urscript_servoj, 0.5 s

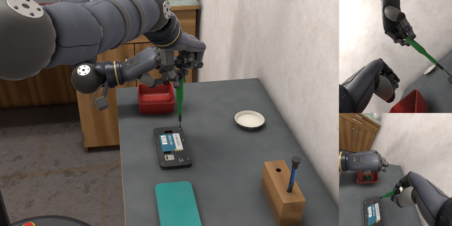R joints 59 39 -89 106 51 -41 13, 470 -41 1021, 5 1 -100, 48 88 3, 1, tips 15 37 124, 15 62 125, 7 45 63, -10 43 56, -22 42 51. L joints 16 18 -82 80 -79 -88 106, 464 77 961, 83 26 -49, -51 2 -86, 0, tips 21 -44 81, 17 -48 124, 6 -44 74, -10 -40 66, -23 -38 60. Torso joints 921. Base. Camera 509 -868 1489, -6 83 -56, 100 7 -1
servoj([1.0274, 0.6829, -1.5568, 1.8445, 0.8891, -0.7127, 0.2202]) # right
rq_move(252) # right
set_thumb([0.015, 0.037, 0.124]) # right
set_index([0.015, 0.062, 0.125]) # right
set_middle([0.007, 0.045, 0.063]) # right
set_ring([-0.010, 0.043, 0.056]) # right
set_little([-0.022, 0.042, 0.051]) # right
servoj([0.2750, 0.3061, -1.4255, 1.3898, -1.3764, -1.5335, 1.8515]) # left
rq_move(255) # left
set_thumb([0.021, -0.044, 0.081]) # left
set_index([0.017, -0.048, 0.124]) # left
set_middle([0.006, -0.044, 0.074]) # left
set_ring([-0.010, -0.040, 0.066]) # left
set_little([-0.023, -0.038, 0.060]) # left
set_torso([0.921])
set_base([0.000, 0.000, 0.0000])

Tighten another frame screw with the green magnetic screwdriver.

servoj([0.9730, 0.6806, -1.5130, 1.8715, 0.7482, -0.7700, 0.3864]) # right
rq_move(255) # right
set_thumb([0.018, 0.054, 0.118]) # right
set_index([0.018, 0.043, 0.118]) # right
set_ring([-0.010, 0.042, 0.056]) # right
set_little([-0.021, 0.041, 0.051]) # right
servoj([0.2754, 0.3053, -1.4252, 1.3892, -1.3761, -1.5333, 1.8507]) # left
set_index([0.017, -0.048, 0.125]) # left
set_middle([0.006, -0.044, 0.075]) # left
set_base([0.000, 0.000, -0.0003])
